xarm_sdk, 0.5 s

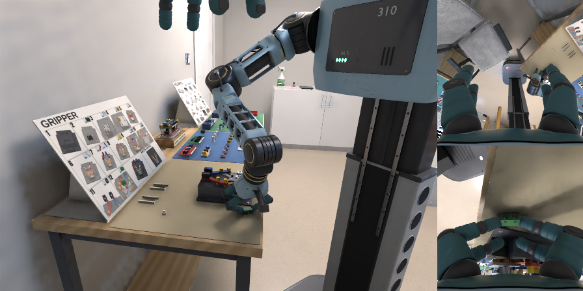R 329 -140 5, -10 -40 -91, 97 -25 0, 21, tips 19 -18 109, 19 19 109, -19 16 109, -19 -17 109. L 563 88 448, 0 0 -100, 0 -100 0, 112, tips 19 66 131, 19 -66 131, -19 -66 131, -19 66 131. Base. Camera 695 350 401, -47 -82 -33, -87 50 0
right.set_servo_cartesian([329.0, -139.5, 4.5, 179.7, 24.2, 75.4])
right.set_gripper_position(158)
right.move_thumb(18.6, -18.0, 109.2)
right.move_index(18.6, 19.0, 109.4)
right.move_middle(-18.6, 16.5, 108.7)
right.move_ring(-18.6, -17.0, 108.7)
left.set_servo_cartesian([563.0, 87.5, 447.7, -179.9, 0.2, 0.1])
left.set_gripper_position(850)
left.move_thumb(18.6, 66.1, 131.0)
left.move_index(18.6, -66.1, 131.0)
left.move_middle(-18.6, -66.1, 131.0)
left.move_ring(-18.6, 66.2, 131.0)
base.move(0.0, 0.0, 0.0)

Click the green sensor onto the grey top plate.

right.set_servo_cartesian([329.1, -139.7, 4.2, 179.7, 24.2, 75.4])
right.set_gripper_position(36)
right.move_thumb(18.6, -14.6, 106.5)
right.move_index(18.6, 11.6, 105.8)
right.move_middle(-18.6, 10.2, 105.9)
right.move_ring(-18.6, -10.6, 105.8)
left.set_servo_cartesian([563.0, 87.7, 447.6, -180.0, 0.1, 0.1])
base.move(0.1, 0.0, 0.0)
